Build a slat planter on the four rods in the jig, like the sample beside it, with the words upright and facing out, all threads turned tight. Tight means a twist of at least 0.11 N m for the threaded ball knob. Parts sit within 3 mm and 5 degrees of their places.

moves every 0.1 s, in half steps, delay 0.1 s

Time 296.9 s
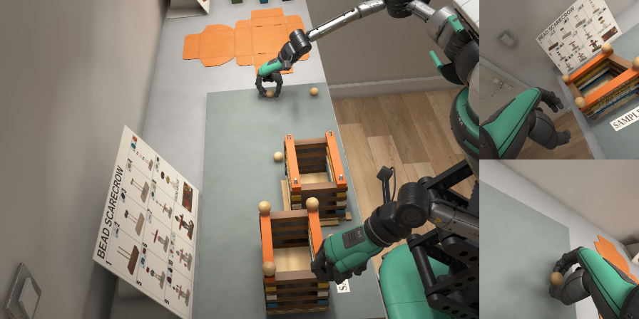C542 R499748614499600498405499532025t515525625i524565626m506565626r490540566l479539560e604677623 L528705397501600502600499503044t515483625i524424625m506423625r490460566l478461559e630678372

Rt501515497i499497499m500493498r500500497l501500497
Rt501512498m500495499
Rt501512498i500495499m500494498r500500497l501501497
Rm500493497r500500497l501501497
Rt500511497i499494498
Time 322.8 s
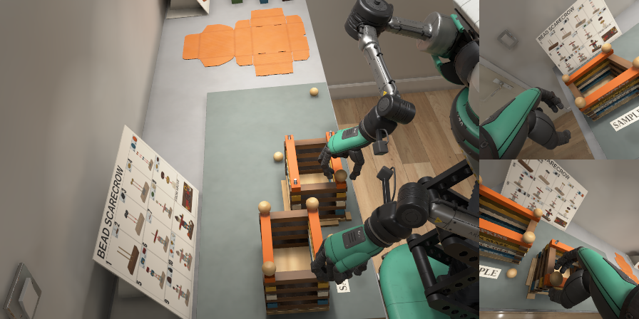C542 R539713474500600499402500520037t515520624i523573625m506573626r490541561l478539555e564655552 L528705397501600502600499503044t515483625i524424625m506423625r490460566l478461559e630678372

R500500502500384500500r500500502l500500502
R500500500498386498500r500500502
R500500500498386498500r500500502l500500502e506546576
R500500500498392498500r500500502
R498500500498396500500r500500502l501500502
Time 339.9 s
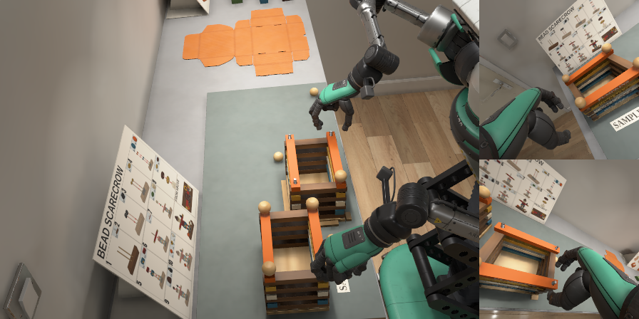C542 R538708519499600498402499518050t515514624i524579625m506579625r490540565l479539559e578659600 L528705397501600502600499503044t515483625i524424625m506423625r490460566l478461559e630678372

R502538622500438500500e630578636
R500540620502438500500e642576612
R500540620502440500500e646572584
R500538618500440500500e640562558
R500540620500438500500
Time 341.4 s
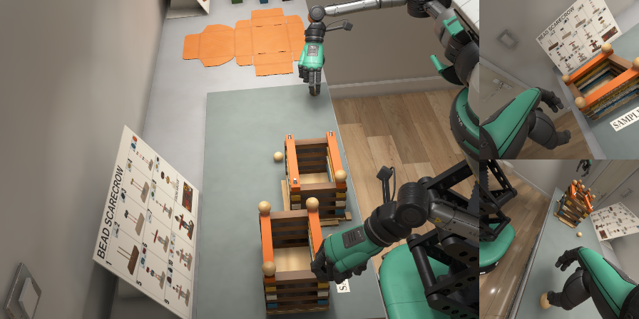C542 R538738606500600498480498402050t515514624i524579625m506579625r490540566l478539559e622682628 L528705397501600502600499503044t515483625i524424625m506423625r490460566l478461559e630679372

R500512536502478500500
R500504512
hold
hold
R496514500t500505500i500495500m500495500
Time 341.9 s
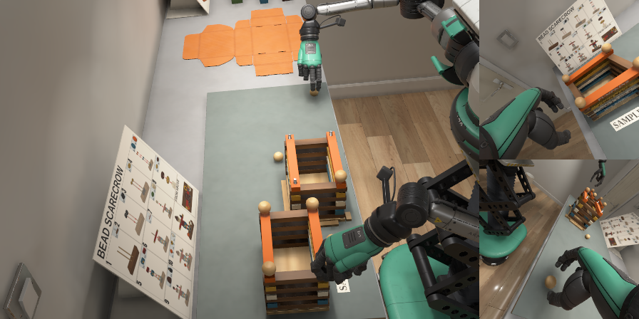C542 R537740613500600499493499400050t515514624i524579625m506579625r490540566l478539559e616682627 L528705397501600502600499503044t515483625i524424625m506423625r490460566l478461559e630679372

R494528500
R496534498500498500500t500505500i500495500m500495500
R498532498t500504500i500495500m500495500
R500528500t500504500i500495500m500495500
R500520500t500504500i500495500m500495500
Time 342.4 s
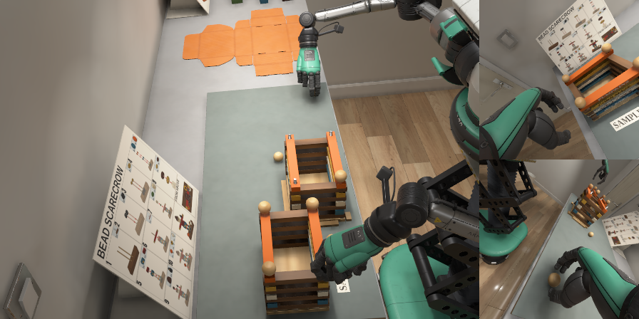C542 R536747612500600499494499400037t515520624i524572625m506572625r490540566l478539559e614683627 L528705397501600502600499503044t515483625i524424625m506423625r490460566l478461559e630679372

Rt500504500i500495500m500495500
Rt500504500i500495500m500495500
Rt500504500i500495500m500495500
R500500500t500505500i500495500m500495500
Rt500500499i500499500m500498500
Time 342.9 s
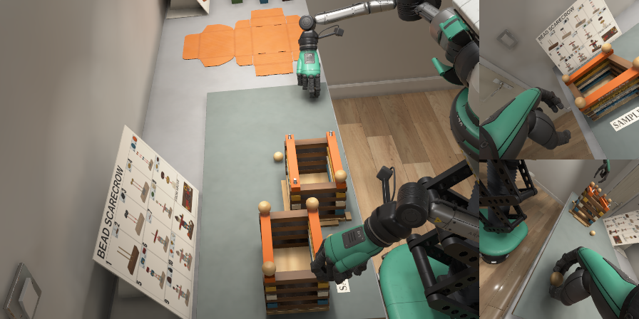C542 R536749612500600499493499400025t515525625i524565625m506565626r490540566l478539559e614683627 L528705397501600502600499503044t515483625i524424625m506423625r490460566l478461559e630679372

Rt500506498i500498499m500498498
Rt501513497i499496499m500496498r500500497l501501498
Rt501517496i499493498m500494497
R500494496m500493498r500500497l501501497
R502474482500490500500i499491497m500492497r500500497
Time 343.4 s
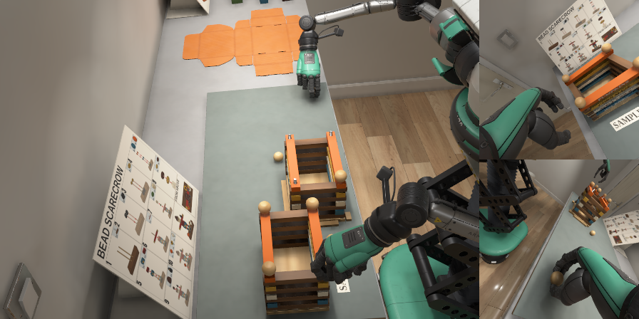C542 R536749612500600499493499400022t515528624i524565625m506565625r490540563l479540557e614683627 L528705397501600502600499503044t515483625i524424625m506423625r490460566l478461559e630679372

R502452462500476500500r500500497l500500498
R500442426500454500500r500500497l500500498
R498444396500436500500
R500448380500426498500t502515496i499493498r500501497l500501498
R502450378500424498500e428478470
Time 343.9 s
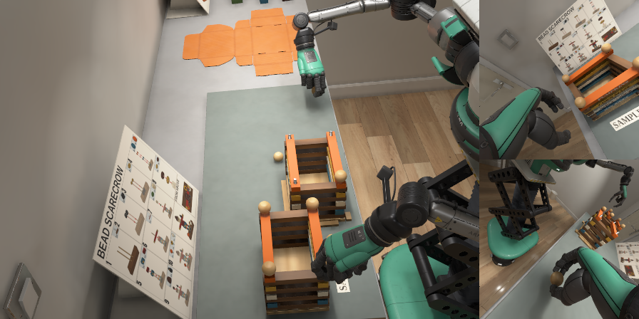C542 R537737596500600499529499404022t515527624i524564625m506564625r490540560l479540554e609681625 L528705397501600502600499503044t515483625i524424625m506423625r490460566l478461559e630678372

R502448376500424500500e422474462
R502448378500426500500r499501498l500501498e418476454
R502450378500426500500e416476444
R500450378498426500500e412476432
R500448378498426500500r500501499e416472422
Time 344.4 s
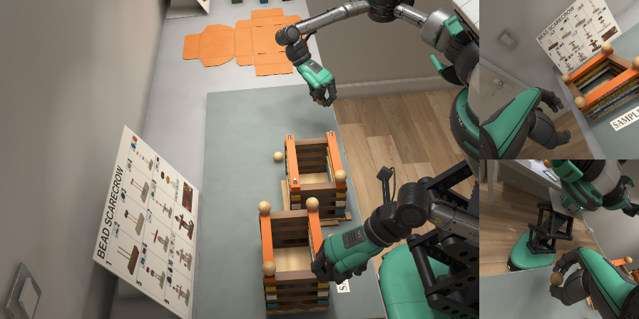C542 R537724564500600500582500443022t515527624i524564625m506564625r490542557l478542552e589676615 L528705397501600502600499503044t515483625i524424625m506423625r490460566l478461559e630679372

R502452380500426498500e418472410
R500448378500426500500e424466398
R500450378500424500500e434454386
R502448376498424500500e448434374
R502456382500428500500e468420366
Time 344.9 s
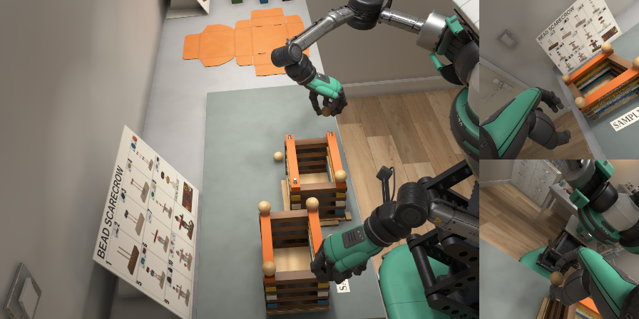C542 R538711533500600500600500506022t515527624i524564625m506564625r490542556l478542551e570667591 L528705397501600502600499503044t515483625i524424625m506423625r490460566l478461559e630678372

R502478410500446500500e482440390
R502502442500464500500e492472430
R502512474498482500500
hold
hold
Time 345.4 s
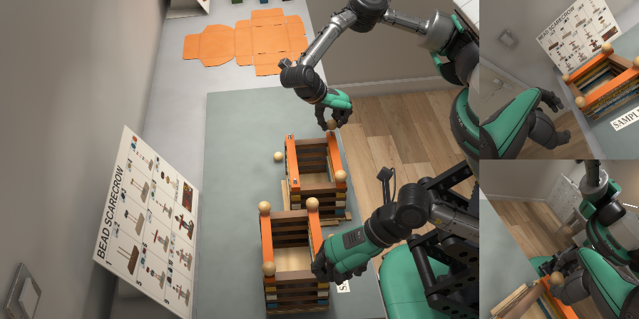C542 R538709516500600500591500541022t515527624i524564625m506564625r490542556l478542551e565656568 L528705397501600502600499503044t515483625i524424625m506423625r490460566l478461559e630679372

hold
hold
R498504500
R498508500
R498508500
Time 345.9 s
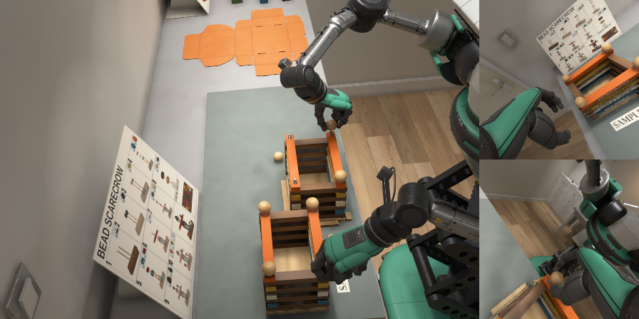C542 R538709516500600499591500541022t515527624i524564625m506564625r490542556l478542551e565656568 L528705397501600502600499503044t515483625i524424625m506423625r490460566l478461559e630679372

R500506500
R502504500
R502504500
R500504500
R500504500
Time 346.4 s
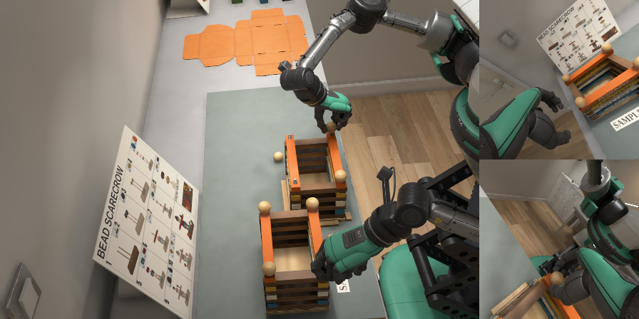C542 R538711516500600499591500541022t515527624i524564625m506564625r490542556l478542551e564657568 L528705397501600502600499503044t515483625i524424625m506423625r490460566l478461559e630679372

hold
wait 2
R500500502
R500504502
R500508500
R500508500
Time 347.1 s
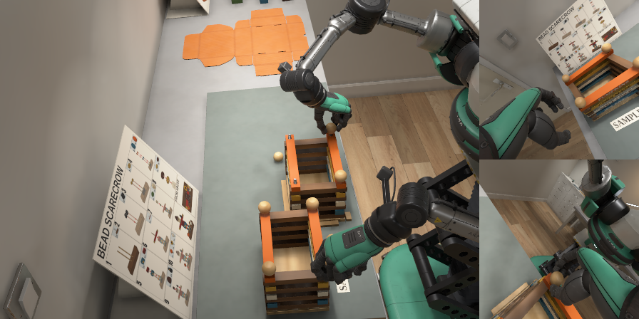C542 R538712516500600499591500541022t515527624i524564625m506564625r490542556l478542551e564657568 L528705397501600502600499503044t515483625i524424625m506423625r490460566l478461559e630679372

R500506500
R500504500
R500504500
hold
hold
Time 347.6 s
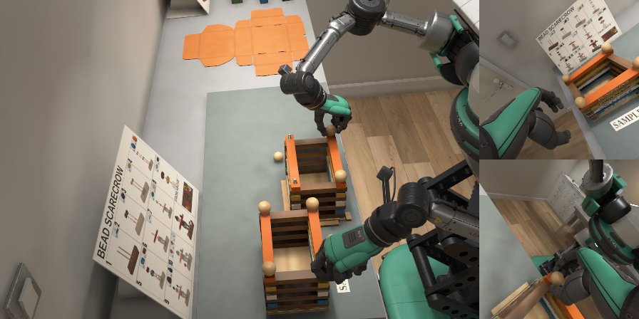C542 R538713516500600500591500541022t515527624i524564625m506564625r490542556l478542551e564658568 L528705397501600502600499503044t515483625i524424625m506423625r490460566l478461559e630679372

R500500500500526500500
R500500500500558500500e506500526
R500500502500588500500t503514497i498492498r500501500
R500500502500606500500e522496568
R500500502500618500500
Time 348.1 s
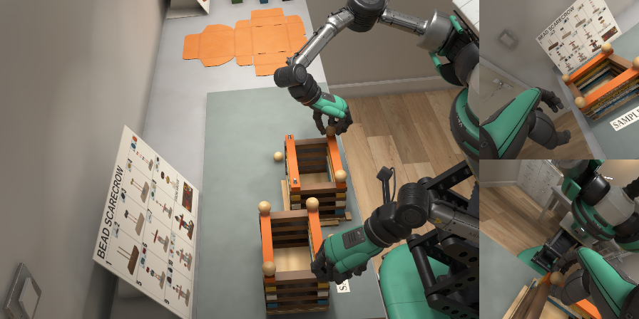C542 R538713516500600500600500498022t516527624i524564625m506564625r490543556l478542551e565658573 L528705397501600502600499503044t515483625i524424625m506423625r490460566l478461559e630679372

R500502502498620500500e534526602
R500502502498620500500
R500500502498620500500t501514496i499493498m500494498
R500500502500622500500e570484586
R502500502500620502500
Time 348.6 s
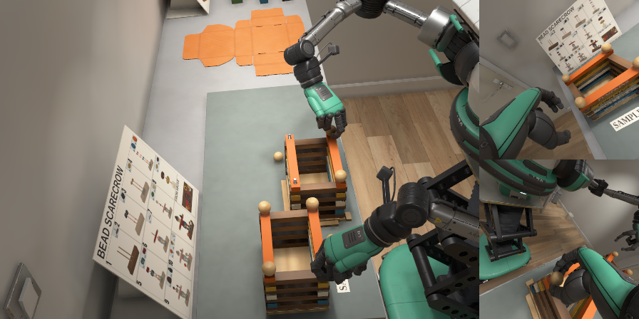C542 R538713516501600499548499412022t516527624i524564625m507564625r490543556l478542551e575661596 L528705397501600502600499503044t515483625i524424625m506423625r490460566l478461559e630679372

R502500502498614502500
R502500500498608502500e564456536
R502500500498596500500
R502500500500586500500e544428492
R502500500500580502500
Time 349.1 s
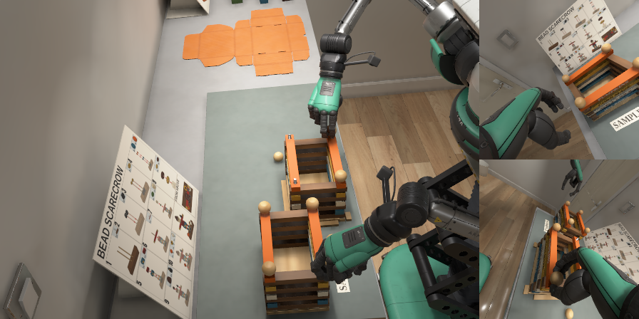C542 R537713516500600498457498410022t516527624i524564625m507564625r490543556l478542551e591652609 L528705397501600502600499503044t515483625i524424625m506423625r490460566l478461559e630678372

R504500500502578502500e524434470
R504500500502576500500e504464474
R502502500502576500500e484488478
R502502498502586500500e464504472
R502500498502602500500e450492446
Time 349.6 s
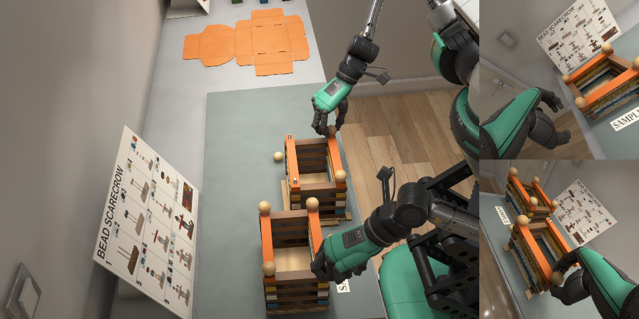C542 R538713516500600498410499457022t515527624i524564625m507564625r490543556l478542551e595640603 L528705397501600502600499503044t515483625i524424625m506423625r490460566l478461559e630678372

R502500498502616500500
R502500498502620502500
R502500498504620502500e458460376
R500500498504620500500
R500500498502620498500e466490388
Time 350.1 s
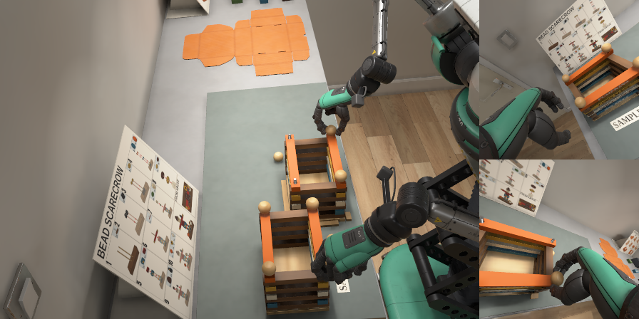C542 R538713516499600498421500562022t515527624i524564625m507564625r490543556l478542551e582633577 L528705397501600502600499503044t515483625i524424625m506423625r490460566l478461559e630678372

R500500498502620498500
R500500498502620498500
R500502498502620498500e470524432
R500502498502612500500
R502502498502598498500e494506450
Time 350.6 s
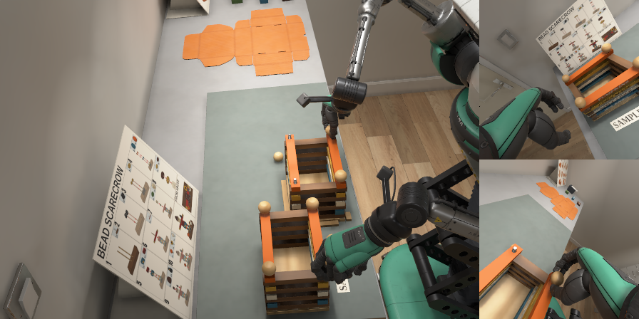C542 R538714516499600499504501600022t515527624i524564625m507564625r490543556l478542551e576636561 L528705397501600502600499503044t515483625i524424625m506423625r490460566l478461559e630678372

R500500498500570498500e514484446
R500500498500536500500
hold
R500500500
hold
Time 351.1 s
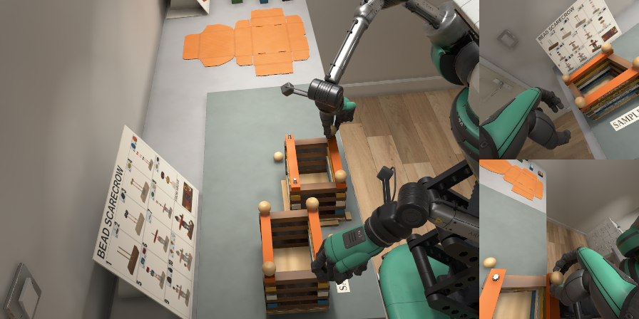C542 R538714516499600500544501590022t515528624i524564625m507564625r490543556l478542551e576634552 L528705397501600502600499503044t515483625i524424625m506423625r490460566l478461559e630679372

R500500500500498498500t501507499i499496499m499496499
R500500500500496498500t501500500i500501500m500499500
R500498500500484500500t500499500m500501500
R500498500500464500500t500499500i500502500m501502500e512486502
R500496502500436500500t500498500i500502500m500503500e514484518
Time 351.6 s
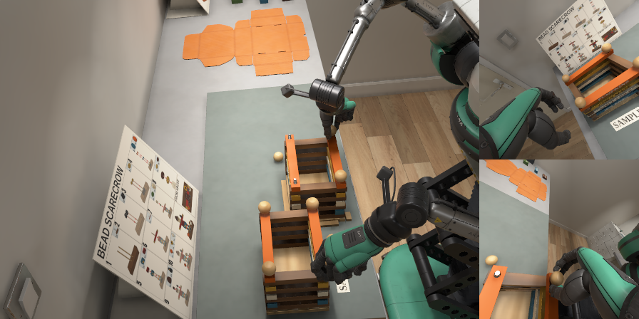C542 R538714516500600500537500593025t516526624i524566625m506566625r490543556l478542551e577634552 L528705397501600502600499503044t515483625i524424625m506423625r490460566l478461559e630679372

R500496500500408500500t500497500i500503500m500503500e510488546
R502498500498390500500t499494500i500505500m500506500r500498503l500498502e502500574
R500500500498384502500t499496500r500497504l501498503
R500500502498382502500t500498500i500503500m500503500r500498507l501498506
R500498500500382502500
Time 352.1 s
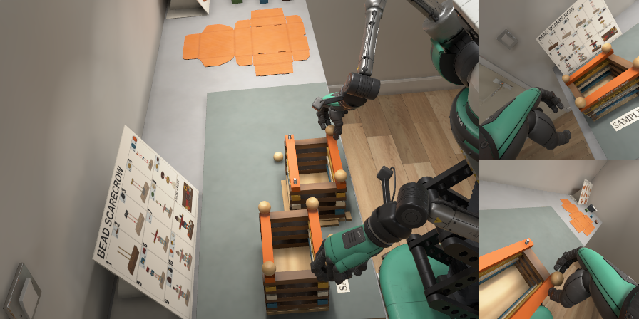C542 R538713516499600499453501588036t515521624i524571625m507572626r490541559l478540554e579632564 L528705397501600502600499503044t515483625i524424625m506423625r490460566l478461559e630678372

R500498500500382500500r500500504e534508602
R502500500500382500500r500500502l500500502
R502500500500382500500r500500502l500500502e528558628
R500498502498382500500r500500502
R498500504498388500500
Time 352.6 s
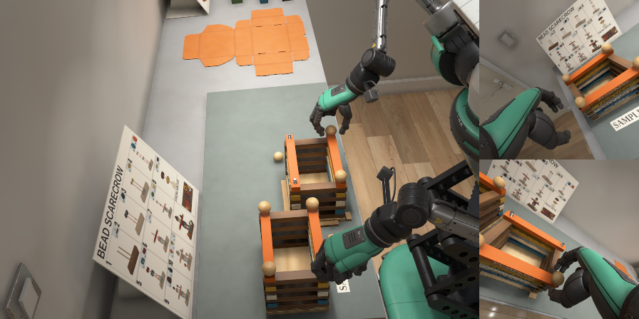C542 R538713516500600499400500504037t515521624i524572625m507573626r490540565l479539559e586637591 L528705397501600502600499503044t515483625i524424625m506423625r490460566l478461559e630679372

R498500504498396500500e532562578
R500500502498404500500
R498500500498408500500
R496500500498408500500e490572528
R496500500498406500500e472586514
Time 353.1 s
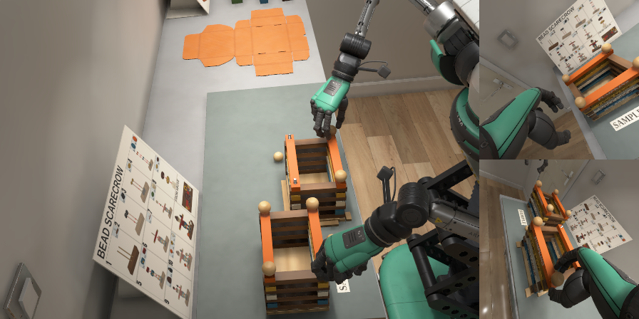C542 R538713516500600499434499425037t515521624i524572625m507573626r490540566l479539559e592653610 L528705397501600502600499503044t515483625i524424625m506423625r490460566l478461559e630679372

R496502504500400498500e458592498 Le500500500
R498502502500394498500
R500502500500386498500
R500500498498382500500
R500500498498380500500e432516424
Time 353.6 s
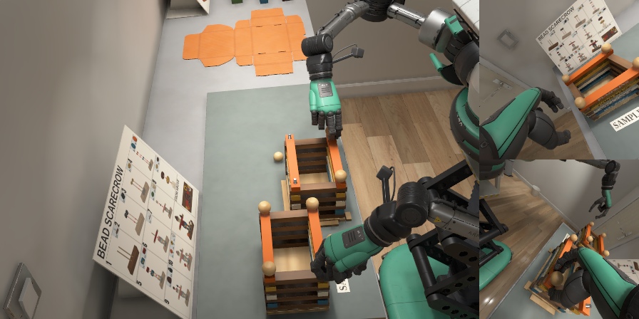C542 R538713517500600499519499402037t515521624i524572625m507573626r490540566l479539559e581671607 L528705397501600502600499503044t515483625i524424625m506423625r490460566l478461559e630679372

R500500500500380500500
R500500500502380500500e440494404
R502500500502380500500
R502498498502380500500e458484402
R500500498502386500500e470472410
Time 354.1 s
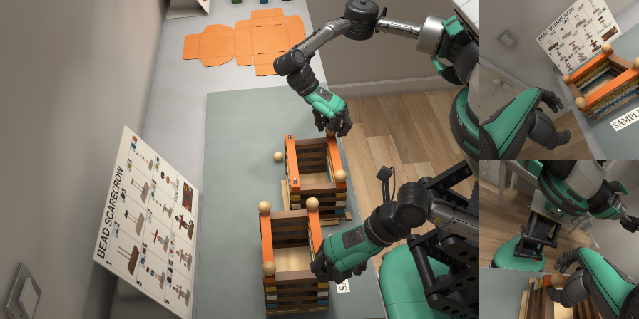C542 R538713516500600498595499467037t515521624i524572625m507573626r490540566l479539559e566673586 L528705397501600502600499503044t515483625i524424625m506423625r490460566l478461559e630679372

R500498500504398502500e486450428
R500498502504420502500e498440446
R500498502502454500500
R500498502502484500500
hold
